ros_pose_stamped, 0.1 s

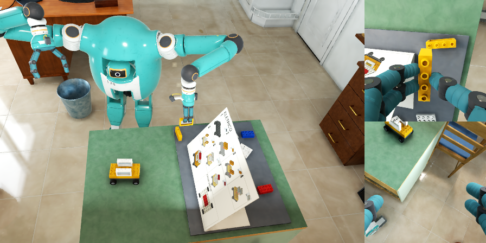R 353 -222 1209, 53 25 -81, 67 -70 22, 104, tips 0 -62 146, 12 59 147, -12 59 147. L 371 354 1017, 17 3 -99, -97 -20 -17, 9, tips 0 13 145, 12 -14 146, -12 -13 146. Base. Camera 1227 301 1964, -66 3 -75, -4 100 8
right_pose: {position: {x: 0.3528, y: -0.2223, z: 1.2092}, orientation: {x: -0.869, y: -0.384, z: -0.310, w: 0.009}}
right_gripper: {position: 0.1039}
right_thumb: {thumb_x: 0.0000, thumb_y: -0.0625, thumb_z: 0.1463}
right_index: {index_x: 0.0115, index_y: 0.0585, index_z: 0.1471}
right_middle: {middle_x: -0.0115, middle_y: 0.0585, middle_z: 0.1471}
left_pose: {position: {x: 0.3708, y: 0.3537, z: 1.0168}, orientation: {x: -0.772, y: 0.630, z: -0.055, w: 0.065}}
left_gripper: {position: 0.0093}
left_thumb: {thumb_x: 0.0000, thumb_y: 0.0129, thumb_z: 0.1449}
left_index: {index_x: 0.0115, index_y: -0.0138, index_z: 0.1461}
left_middle: {middle_x: -0.0115, middle_y: -0.0131, middle_z: 0.1465}
base: {forward: 0.0000, left: 0.0000, turn_left: 0.000}

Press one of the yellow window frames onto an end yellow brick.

right_pose: {position: {x: 0.3768, y: -0.1996, z: 1.2107}, orientation: {x: -0.877, y: -0.378, z: -0.296, w: 0.006}}
right_gripper: {position: 0.0936}
right_thumb: {thumb_x: 0.0000, thumb_y: -0.0518, thumb_z: 0.1467}
right_index: {index_x: 0.0115, index_y: 0.0516, index_z: 0.1476}
right_middle: {middle_x: -0.0115, middle_y: 0.0516, middle_z: 0.1476}
left_pose: {position: {x: 0.3863, y: 0.3401, z: 1.0363}, orientation: {x: -0.809, y: 0.575, z: -0.086, w: 0.088}}
left_gripper: {position: 0.0000}
left_thumb: {thumb_x: 0.0000, thumb_y: -0.0124, thumb_z: 0.1309}
left_index: {index_x: 0.0115, index_y: 0.0071, index_z: 0.1361}
left_middle: {middle_x: -0.0115, middle_y: 0.0082, middle_z: 0.1370}
base: {forward: 0.0000, left: 0.0002, turn_left: 0.000}
